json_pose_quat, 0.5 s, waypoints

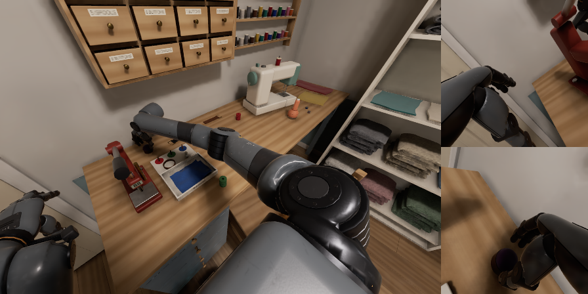R 784 -132 46, 0 0 -100, 89 45 0, 56, tips 17 11 123, 27 83 124, 6 84 125, -16 84 121. L 518 167 156, 43 0 -90, -90 1 -43, 96, tips 17 13 122, 29 -106 123, 6 -107 125, -18 -107 121. Base. Head -41 43. Camera 113 -54 554, 55 -48 -69, -66 -75 0
{"right": {"position": [0.784, -0.132, 0.046], "rotation": [0.001, 0.525, 0.851, 0.002], "gripper": 0.056, "thumb": [0.017, 0.011, 0.123], "index": [0.027, 0.083, 0.124], "middle": [0.006, 0.084, 0.125], "ring": [-0.016, 0.084, 0.121]}, "left": {"position": [0.518, 0.167, 0.156], "rotation": [0.155, -0.688, 0.692, -0.157], "gripper": 0.096, "thumb": [0.017, 0.013, 0.122], "index": [0.029, -0.106, 0.123], "middle": [0.006, -0.107, 0.125], "ring": [-0.018, -0.107, 0.121]}, "base": [0.000, 0.000, 0.000], "head": [-0.719, 0.756]}

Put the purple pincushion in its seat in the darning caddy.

{"right": {"position": [0.783, -0.133, 0.027], "rotation": [0.000, 0.526, 0.850, 0.001], "gripper": 0.050, "thumb": [0.017, 0.015, 0.123], "index": [0.027, 0.078, 0.124], "middle": [0.006, 0.079, 0.125], "ring": [-0.016, 0.079, 0.121]}, "left": {"rotation": [0.155, -0.687, 0.692, -0.157]}, "head": [-0.712, 0.758]}
